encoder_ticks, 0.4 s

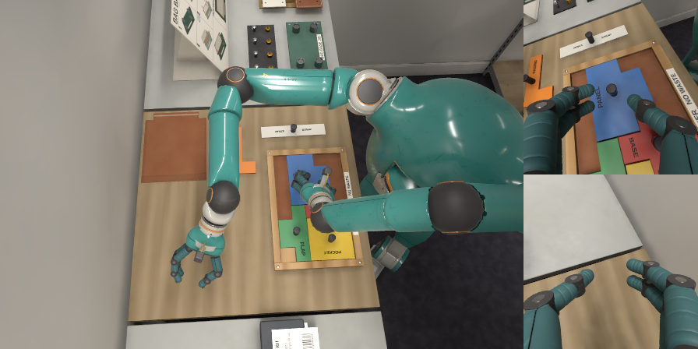R joints 82 76 -59 100 -118 52 -66, 664 -271 151, 69 15 -70, 41 -88 22, 41, tips 0 -30 145, 12 28 146, -12 28 146. L joints 151 3 -130 94 -133 -42 -59, 244 -230 96, -52 -49 -70, -48 84 -23, 40, tips 0 30 146, 12 -28 147, -12 -28 146. Torso joints 436. Base. Camera 701 -30 1158, -32 -27 -91, -67 74 2
2985,2908,1377,3190,705,2645,1292,41,0,-30,145,12,28,146,-12,28,146,3766,2082,564,3112,538,1570,1382,40,0,30,146,12,-28,147,-12,-28,146,436,0,0,2048

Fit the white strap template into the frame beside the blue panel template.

2985,2908,1377,3191,705,2646,1292,41,0,-30,145,12,28,146,-12,28,146,3773,2092,559,3116,532,1559,1385,40,0,29,146,12,-28,147,-12,-28,146,436,0,0,2048
